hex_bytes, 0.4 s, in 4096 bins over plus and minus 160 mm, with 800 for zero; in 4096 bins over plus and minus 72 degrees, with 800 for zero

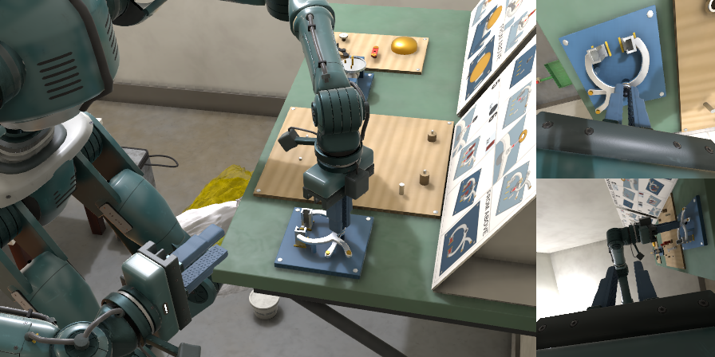R -116 647 662, 64 -1 77, 0 100 1, 25. L 50 812 868, -1 100 -1, 70 1 71, 9. Base. Camera 1641, -5 64 77, 100 8 0

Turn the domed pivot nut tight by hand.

800800800800800800C4C7FF7FB8017FD800D24F03800800800
